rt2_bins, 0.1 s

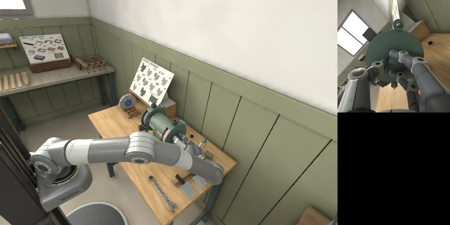R 636 -137 175, 5 100 -4, 70 -6 -71, 42, tips 0 -26 175, 30 -2 175, 0 39 180, -30 -2 175. Base. Camera 125 -645 882, 52 62 -58, 79 -61 5

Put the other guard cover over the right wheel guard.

0 129 128 128 128 128 128 170 128 123 128 128 135 128 128 131 128 128 135 128 128 128 128
